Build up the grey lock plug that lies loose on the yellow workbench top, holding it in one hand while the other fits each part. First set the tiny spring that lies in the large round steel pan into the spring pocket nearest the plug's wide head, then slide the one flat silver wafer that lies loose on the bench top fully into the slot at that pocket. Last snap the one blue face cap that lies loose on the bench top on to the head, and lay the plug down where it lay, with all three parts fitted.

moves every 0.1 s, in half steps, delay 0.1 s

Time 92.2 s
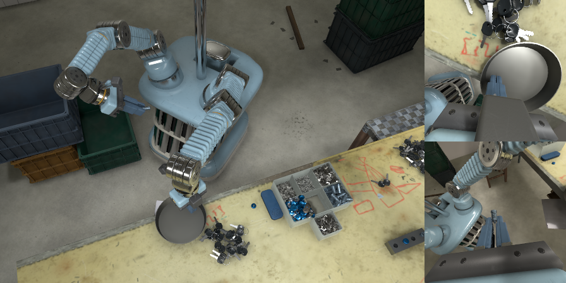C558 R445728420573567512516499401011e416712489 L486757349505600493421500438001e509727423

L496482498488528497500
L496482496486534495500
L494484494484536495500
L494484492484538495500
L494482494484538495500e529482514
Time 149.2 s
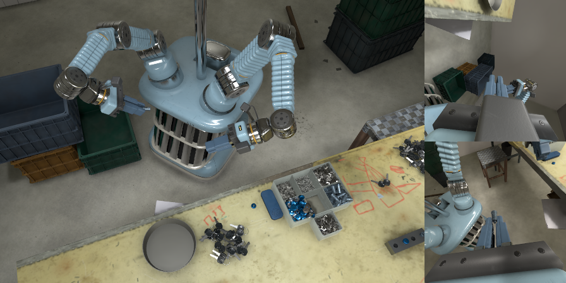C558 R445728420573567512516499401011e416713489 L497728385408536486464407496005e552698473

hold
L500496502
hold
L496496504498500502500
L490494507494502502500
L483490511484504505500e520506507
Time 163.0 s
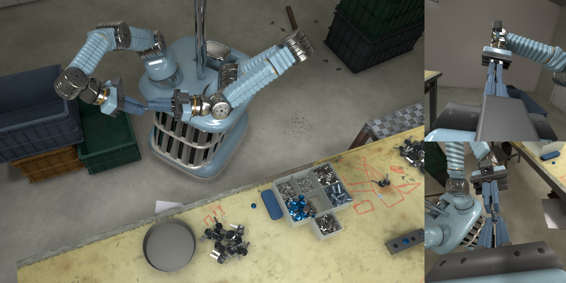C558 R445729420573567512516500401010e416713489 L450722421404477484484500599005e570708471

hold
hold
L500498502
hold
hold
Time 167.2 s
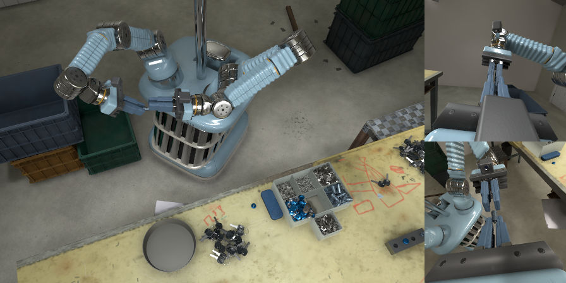C558 R445728420573567512516500401010e416713489 L451721421404478484484500599010e571708472

L498488504503500478500e524516504
L498494502504500474500
L498496500504500472500
L496494500504500470500
L496494502504498470500
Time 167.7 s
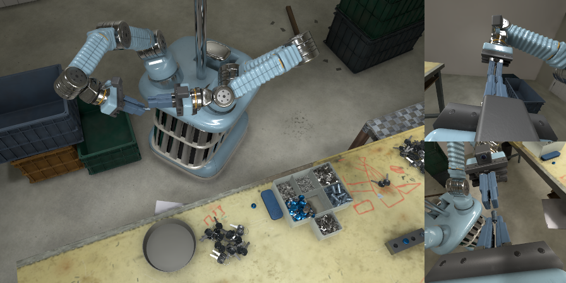C558 R445729420573567512516500401010e416713489 L451720421401497484484501599005e575711473

L496496502506498470500
L496496502506500470505
L496496502506500470505
L496498504506500470505
L498498504506500472497
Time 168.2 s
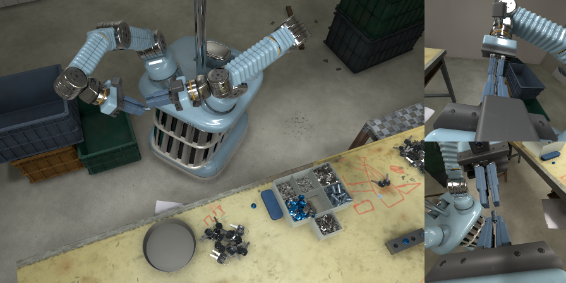C558 R445729420573567512516500401010e416713489 L450719421404523484484501599009e567703483

L498498502504500472500
L496500500505500478500
L496504500503500486500
L494508502
L494510502
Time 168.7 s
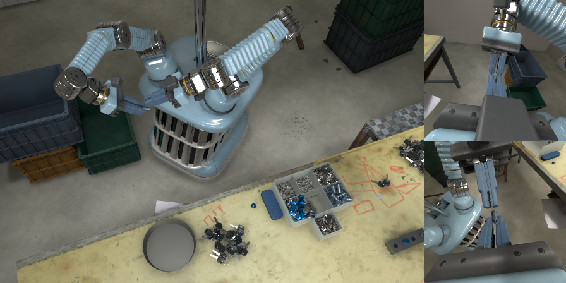C558 R445729420573567512516500401010e416713489 L449720421410541485484500599002e560699485

L494510502
L496508502
hold
hold
hold
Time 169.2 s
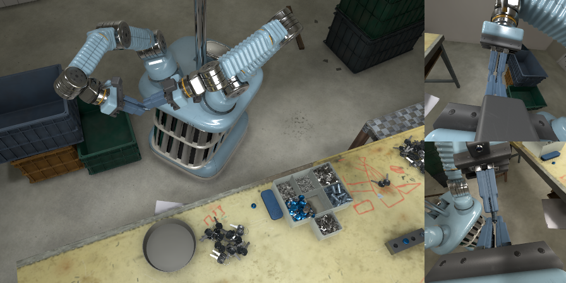C558 R445728420573567512516500401010e416713489 L448722421410540485484500599002e560699485

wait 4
L500498502
L500500502
hold
L498500502
L498500502
hold
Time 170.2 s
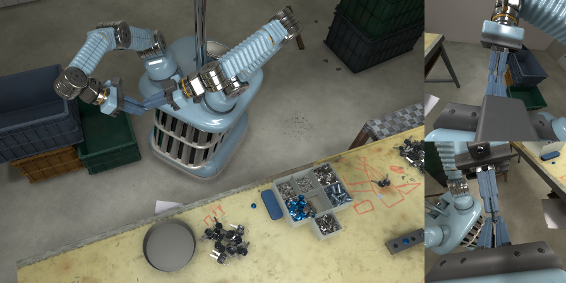C558 R445728420573567512516500401010e416713489 L448723421410540485484500599002e560699485

L500500502
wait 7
L498498502
hold
hold
hold
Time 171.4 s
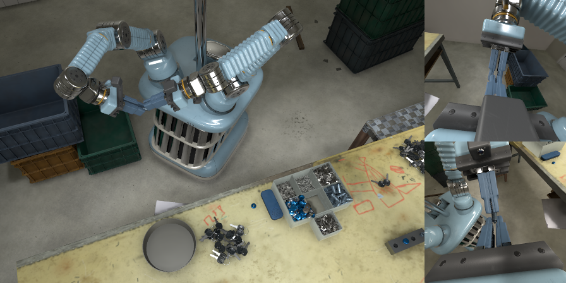C558 R445729420573567512516500401010e416713489 L448723421410540485484500599002e560699485

hold
L500496502
L502492504
L506486504
L510480503500500500526
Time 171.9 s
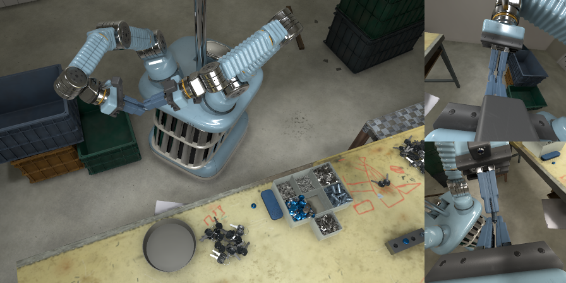C558 R445728420573567512516500401010e416713489 L449723421410541485484500599002e560699485

L518478501502498500500
L526480496508494497500
L537486484518488497500
L544496469530480494500
L551502459540474493500
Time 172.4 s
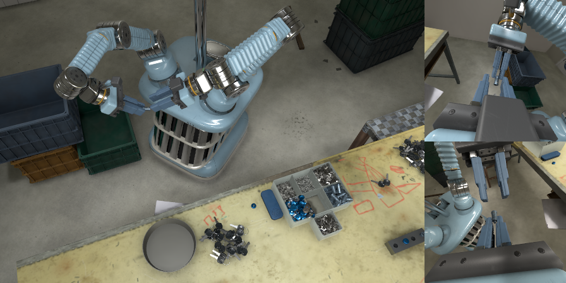C558 R445728420573567512516500401010e416713489 L455719419411543484478492597028e561699487

L553506455544472493500
L555508452544470493500
L555510452544468491500
L553512453542466491500
L553512455542466491500
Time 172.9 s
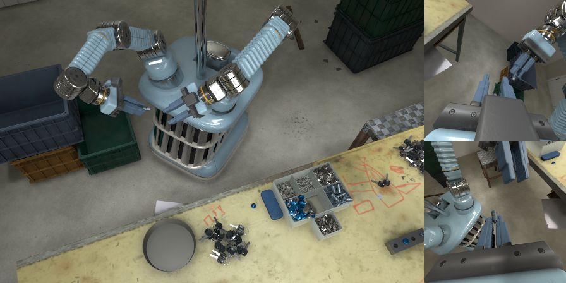C558 R445729420573567512516500401010e416713489 L468722407419555480455462581028e557697487

L553514455539466489500
L553514455539464489500
L551516455537462490500
L551516457535462490500
L551516459535462490500
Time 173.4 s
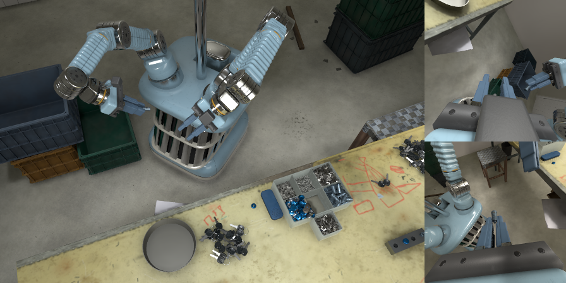C558 R445728420573567512516500401010e416713489 L481726395430568478431445547028e552695483

L550516459533460488500
L550516459533460488500
L548516459531460488500
L550518459531458488500
L550518461529456486500
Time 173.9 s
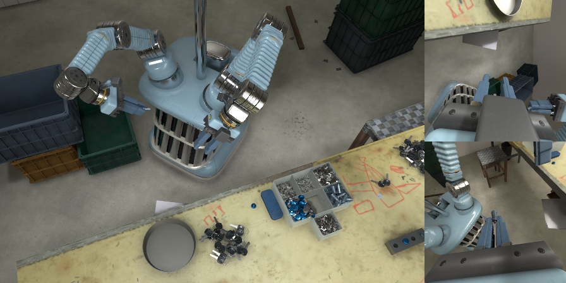C558 R445728420573567512516500401010e416713489 L493731385445580478417444505028e547695475

L550518463527456486500
L550520461527456486500
L548520461527456486500
L548520461525456486500
L548520463523454485500
